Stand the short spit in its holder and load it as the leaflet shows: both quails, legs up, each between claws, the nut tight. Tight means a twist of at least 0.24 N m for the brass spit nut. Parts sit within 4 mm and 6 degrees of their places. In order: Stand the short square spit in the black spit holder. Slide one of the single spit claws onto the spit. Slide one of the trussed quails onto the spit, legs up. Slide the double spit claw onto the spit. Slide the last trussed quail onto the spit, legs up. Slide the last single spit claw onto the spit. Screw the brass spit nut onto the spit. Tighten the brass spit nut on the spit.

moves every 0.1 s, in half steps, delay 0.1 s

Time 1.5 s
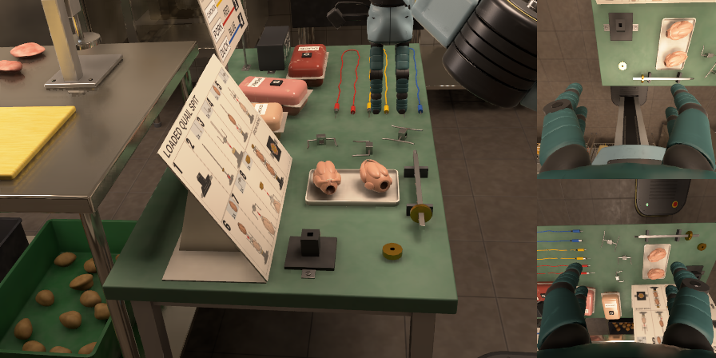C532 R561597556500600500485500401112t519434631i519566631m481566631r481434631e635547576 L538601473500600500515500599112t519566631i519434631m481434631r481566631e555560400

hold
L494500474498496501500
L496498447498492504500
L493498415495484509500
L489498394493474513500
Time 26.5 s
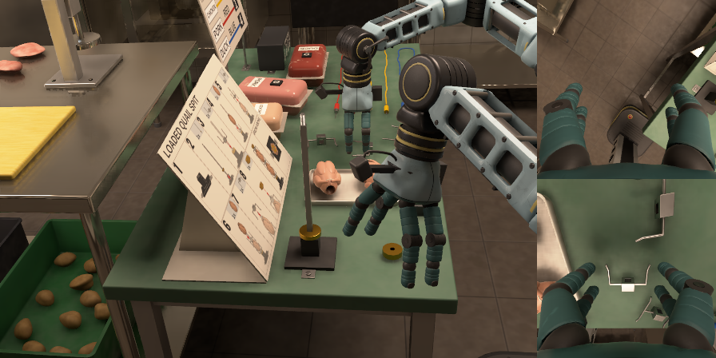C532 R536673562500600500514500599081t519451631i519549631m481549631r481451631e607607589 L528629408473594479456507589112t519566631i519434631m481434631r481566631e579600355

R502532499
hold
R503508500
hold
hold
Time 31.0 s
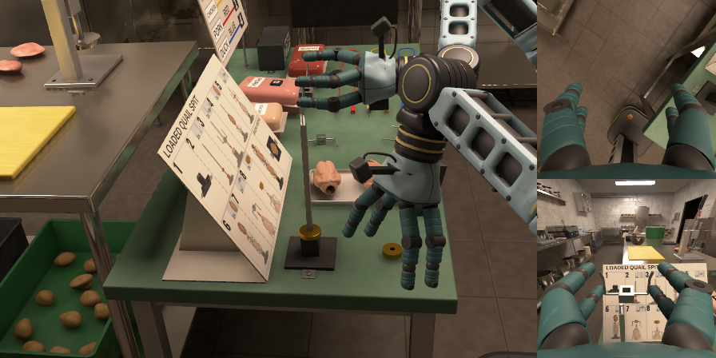C532 R506596474401501515515500599081t519451631i519549631m481540632r481460632e585572536 L528629407473594479456507589112t519566631i519434631m481434631r481566631e579600355

hold
hold
hold
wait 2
R501500504
R502498506
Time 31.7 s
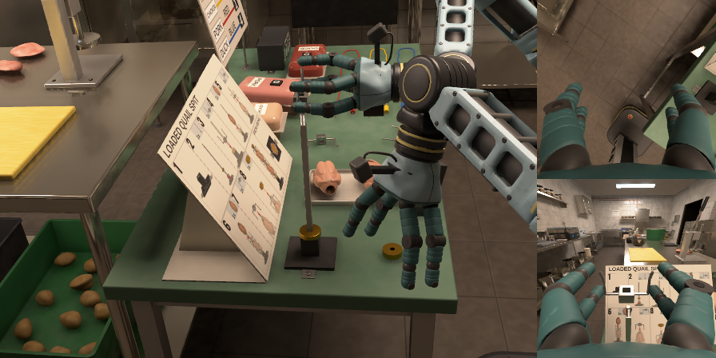C532 R505597473401500515515500599081t519451631i519549631m481540632r481460632e584573533 L528629407473594480456507589112t519566631i519434631m481434631r481566631e579600355

hold
hold
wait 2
R504508505500498497500e503498500
R505516506
R504528505500498497500
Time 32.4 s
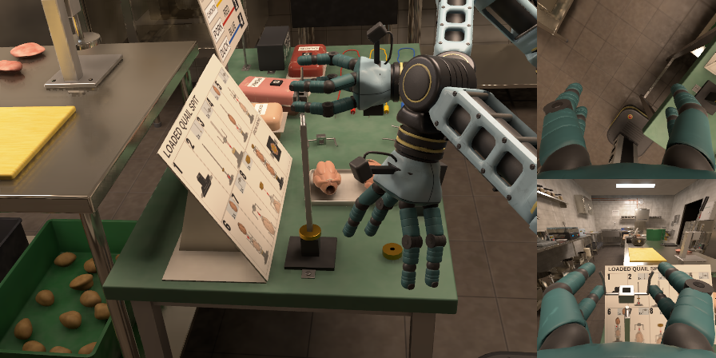C532 R505597473401500515515500599081t519451631i519549631m481540632r481460632e584573533 L528629407473594480456507589112t519566631i519434631m481434631r481566631e579600355

R503538503
R501544502
R503546500
R504546502
R504548502
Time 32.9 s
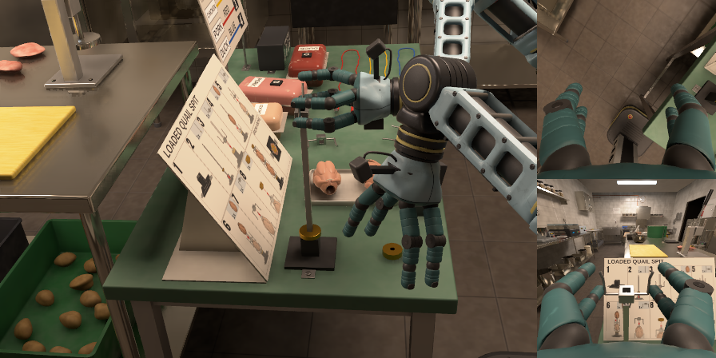C532 R505605473401501514514500599081t519451631i519549631m481540632r481460632e582575533 L528629407473594480456507589112t519566631i519434631m481434631r481566631e579600355

R504552502
R501558502
R501576502
R503594500
R503612500
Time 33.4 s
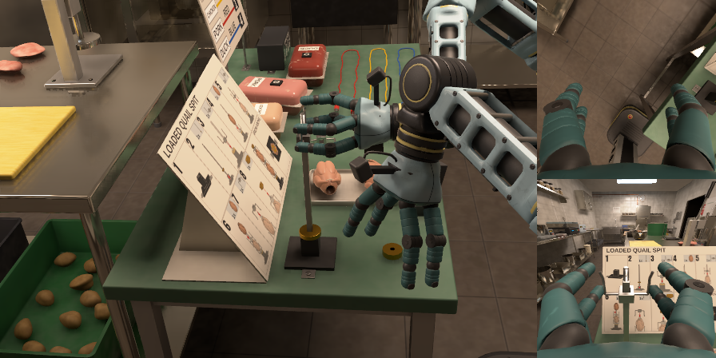C532 R505618473401501514514500599081t519451631i519549631m481540632r481460632e577581529 L528629407473594480456507589112t519566631i519434631m481434631r481566631e579600355

R503622500
R503628500e463564458
R502626499
R503610500
R503590500
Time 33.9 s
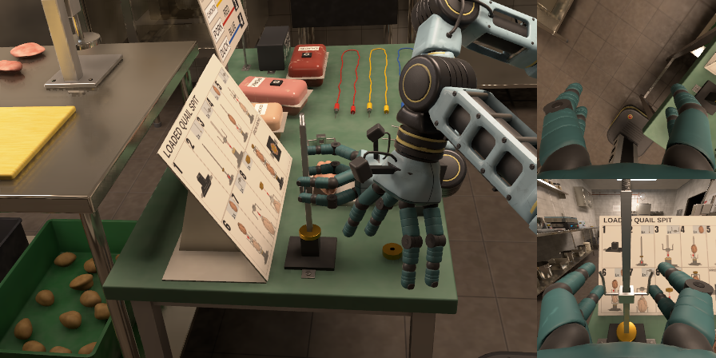C532 R505641473401501514514500599081t519451631i519549631m481540632r481460632e571591522 L528629407473594480456507589112t519566631i519434631m481434631r481566631e579600355

R504566502
R503550500
R503542500
R503538500
R503526500
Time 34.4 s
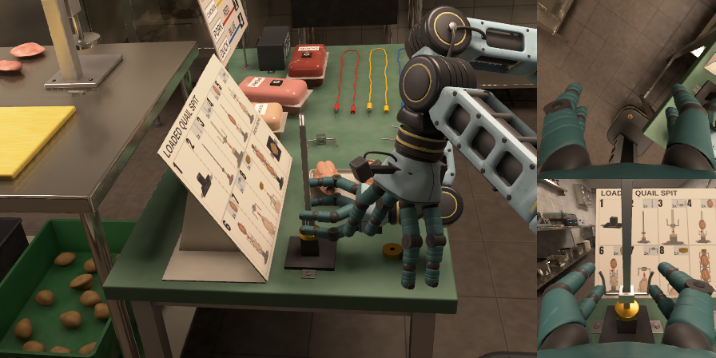C532 R505657473401501514514500599081t519451631i519549631m481540632r481460632e567602517 L528629407473594480456507589112t519566631i519434631m481434631r481566631e579600355

R501512502499500498500
R501502502
hold
hold
Rm500497500r500503500
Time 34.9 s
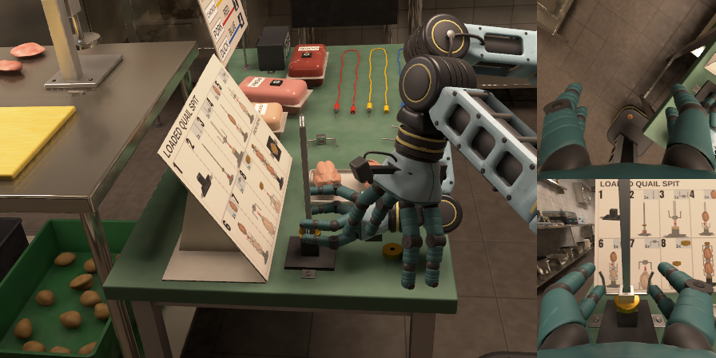C532 R505660473401502514514500599081t519451631i519549631m481540632r481460632e567603517 L528629407473594480456507589112t519566631i519434631m481434631r481566631e579600355

Rm500501500r500501500
Rt500498500i500502500m500502500r500498500
Rt500501500i500501500
Rt500501500
Rt500501500i500499500
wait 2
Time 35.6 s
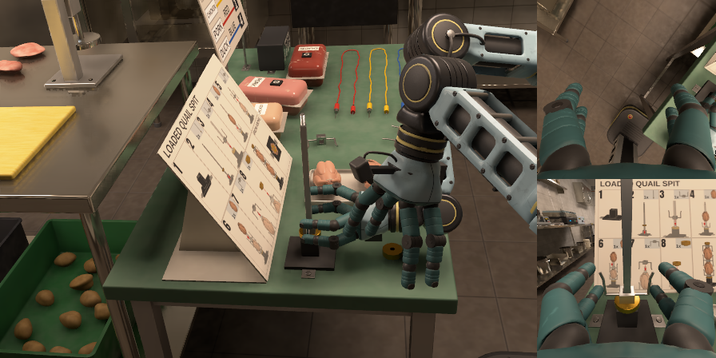C532 R505659473401502514514500599082t519452631i519549631m481542632r481458632e567603517 L528629407473594480456507589112t519566631i519434631m481434631r481566631e579600355

R534496498
R569492496500500497500
R602486508495500484500
R611480526489500468500m500506500r500494500e516444546
R599478549479504445500m500507499r500494499e526424587
R576478562471508429500t500499500r500494499e536426628
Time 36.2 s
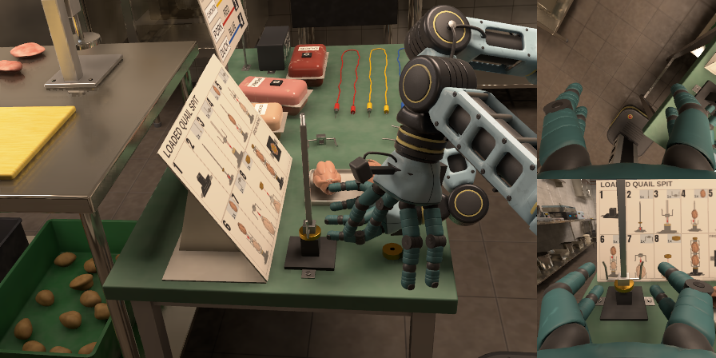C532 R518658474401510514514501599081t519452631i519549631m481543632r481457632e568599520 L528629407473594480456507589112t519566631i519434631m481434631r481566631e579600355

R556476573462512418500e542458669
R546476579457516414500e551488685
R539474587455522416500
R539476592453530417500
R538476595453540420500
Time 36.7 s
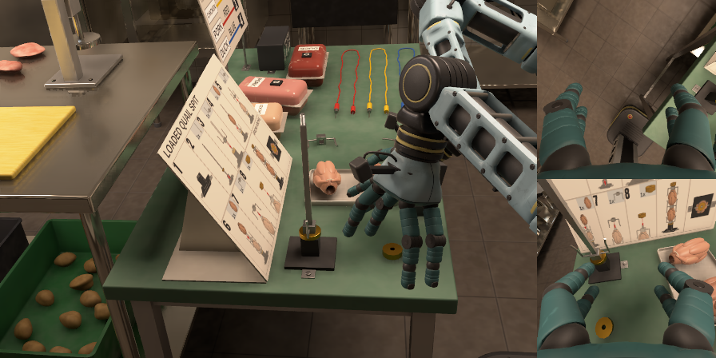C532 R530655488423562512527515595082t519451631i519549631m481549631r481451631e576590551 L528629407473594480456507589112t519566631i519434631m481434631r481566631e579600355

R538476601453550422500
R537478606457560427500
R536482612460570432500
R528494614468580438500
R515508611474584446500
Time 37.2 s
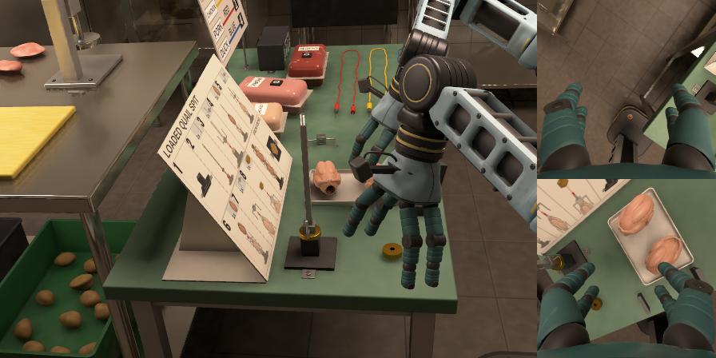C532 R538652509469595505566518573082t519451631i519549631m481549631r481451631e589597575 L528629407473594480456507589112t519566631i519434631m481434631r481566631e579600355

R496524601483576457500e523524528
R481536585490560469500
R481530556496538483500
hold
hold
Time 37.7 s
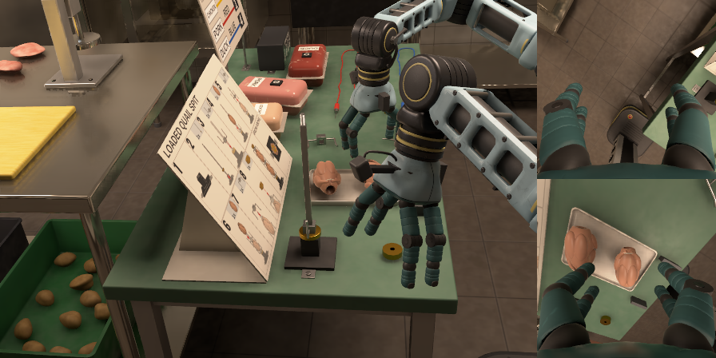C532 R538656528499600499595501531082t519451631i519549631m481549631r481451631e594602581 L528629407473594480456507589112t519566631i519434631m481434631r481566631e579600355

hold
hold
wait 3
R502500499
R502500496
hold
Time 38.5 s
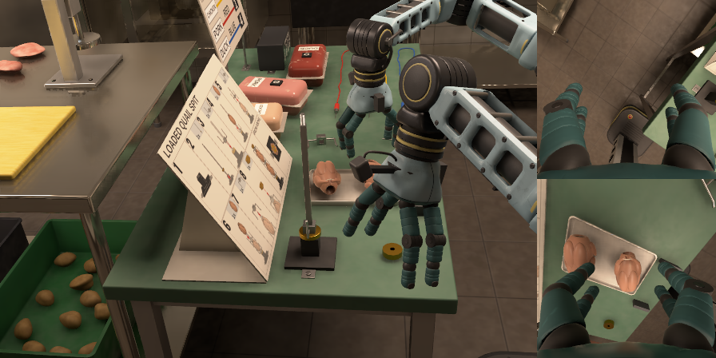C532 R538657529500600500596500528082t519451631i519549631m481549631r481451631e594602581 L528629407473594479456507589112t519566631i519434631m481434631r481566631e579600355

hold
hold
hold
R504518502t500502500i500495500m500496500r500504500
R504536502t500511500i500482500m500482500r500518500
R505552503t500504500i500493500m500493500r500506500
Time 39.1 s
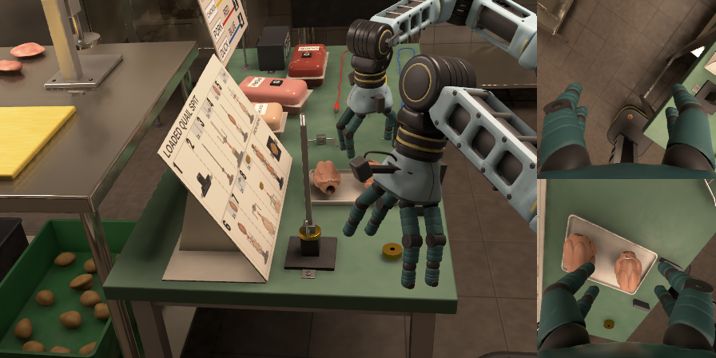C532 R538657529500600500596500528081t519451631i519548631m481548631r481452631e594602581 L528629407473594479456507589112t519566631i519434631m481434631r481566631e579600355

R504556502500498500500t500514499i500480498m500480498r500520498
R504556502t500496500i500508500m500507500r500493500
R503552500m500509500r500491500
R503542500t500492500
R503532500
